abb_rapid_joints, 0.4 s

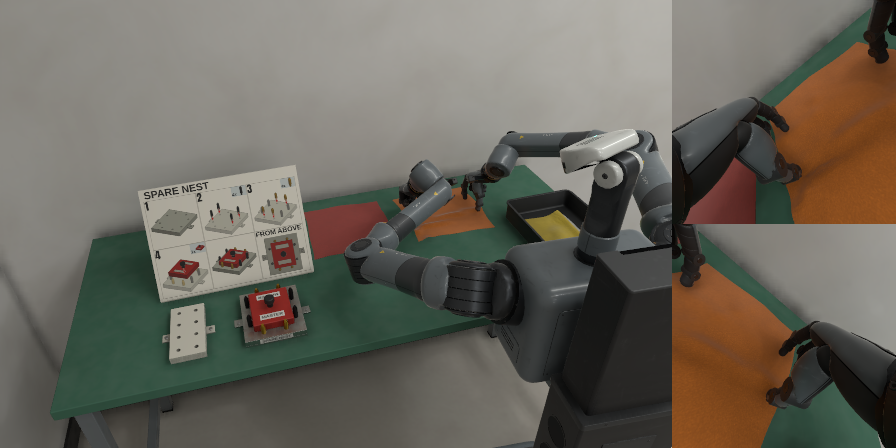R joints 101 41 -106 66 -92 43 -132, 708 -50 844, 2 0 -100, 100 8 2, 36, tips 17 10 123, 27 82 125, 6 44 75, -13 40 67. L joints 57 47 -54 95 40 -76 62, 690 148 845, 1 0 -100, -100 -9 -1, 36, tips 17 -11 124, 27 -82 125, 6 -44 75, -13 -40 66. Torso joints 520. Base. Camera -635 560 1778, 81 -10 -58, -16 -99 -6
T_ROB_R: MoveAbsJ [100.5,41.1,-106.0,66.1,-91.7,43.2,-131.5], vmax, fine, tool0;
T_ROB_R: g_MoveTo 36.0;
T_ROB_R: Set_thumb [17.0,10.2,123.5];
T_ROB_R: Set_index [26.7,81.8,124.9];
T_ROB_R: Set_middle [5.6,43.7,74.7];
T_ROB_R: Set_ring [-13.1,40.2,66.5];
T_ROB_L: MoveAbsJ [56.9,47.3,-53.8,94.9,40.1,-75.6,61.5], vmax, fine, tool0;
T_ROB_L: g_MoveTo 35.9;
T_ROB_L: Set_thumb [16.7,-10.6,123.7];
T_ROB_L: Set_index [26.8,-82.3,125.0];
T_ROB_L: Set_middle [5.6,-43.9,74.8];
T_ROB_L: Set_ring [-13.1,-40.4,66.4];
Set_torso [520.3];
Set_base [0.0,0.0,0.0];

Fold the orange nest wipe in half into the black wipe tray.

T_ROB_R: MoveAbsJ [99.9,40.4,-105.9,65.0,-91.6,42.8,-132.0], vmax, fine, tool0;
T_ROB_R: g_MoveTo 36.5;
T_ROB_R: Set_thumb [17.0,10.1,123.5];
T_ROB_R: Set_index [26.6,82.0,124.9];
T_ROB_R: Set_middle [5.6,43.7,74.2];
T_ROB_R: Set_ring [-13.1,40.2,66.6];
T_ROB_L: MoveAbsJ [57.2,46.6,-54.1,93.3,40.0,-74.7,61.0], vmax, fine, tool0;
T_ROB_L: g_MoveTo 35.7;
T_ROB_L: Set_thumb [16.9,-10.3,123.7];
T_ROB_L: Set_index [26.7,-82.7,125.0];
T_ROB_L: Set_middle [5.6,-43.9,74.9];
T_ROB_L: Set_ring [-13.1,-39.6,66.5];
